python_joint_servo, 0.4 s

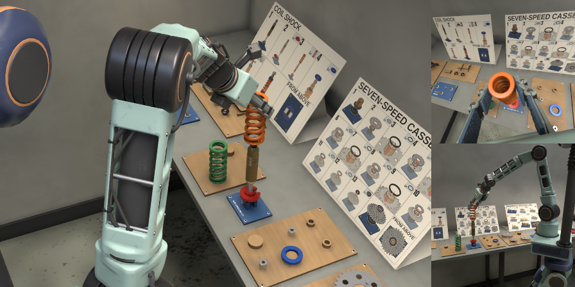R joints 18 10 27 115 -55 27 -110, 606 -11 328, 64 -21 -74, -32 -95 -1, 49. Torso joints 386. Base. Camera -369 -291 1053, 72 28 -64, 37 -93 1
arm.servo_j([0.307, 0.176, 0.471, 2.005, -0.958, 0.466, -1.914])
arm.gripper.move(0.049)
torso.move(0.386)
base.move(0.000, 0.000, 0.000)

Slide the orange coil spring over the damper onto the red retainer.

arm.servo_j([0.227, 0.241, 0.391, 2.066, -1.212, 0.409, -1.647])
arm.gripper.move(0.033)
